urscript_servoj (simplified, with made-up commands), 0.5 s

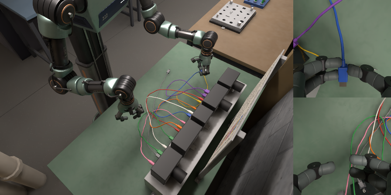R joints -13 15 125 15 -110 -41, 333 -280 171, 0 0 -100, 65 76 0, 21, tips 0 -19 130, 12 19 130, -12 18 131. L joints 19 -2 75 -1 -91 -51, 535 222 98, 5 -2 -100, -63 78 -4, 7, tips 0 15 129, 12 -8 130, -12 -11 131. Torso joints 882. Base. Camera 612 -620 954, -28 50 -82, 89 46 -2
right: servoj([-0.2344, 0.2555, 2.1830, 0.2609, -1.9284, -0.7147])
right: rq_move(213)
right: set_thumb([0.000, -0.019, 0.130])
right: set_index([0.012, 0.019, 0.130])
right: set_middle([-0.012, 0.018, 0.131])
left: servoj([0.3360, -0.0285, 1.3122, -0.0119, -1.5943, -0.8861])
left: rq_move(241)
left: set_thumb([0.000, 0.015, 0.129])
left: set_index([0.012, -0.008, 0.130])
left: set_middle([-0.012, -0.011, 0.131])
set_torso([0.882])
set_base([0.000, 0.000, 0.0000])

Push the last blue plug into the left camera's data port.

right: set_thumb([0.000, -0.020, 0.130])
right: set_index([0.012, 0.019, 0.131])
left: servoj([0.4679, -0.0677, 1.3209, -0.0302, -1.7520, -1.5575])
left: rq_move(255)
left: set_thumb([0.000, -0.002, 0.118])
left: set_index([0.012, 0.005, 0.123])
left: set_middle([-0.012, 0.006, 0.122])
set_base([0.000, 0.000, 0.0003])
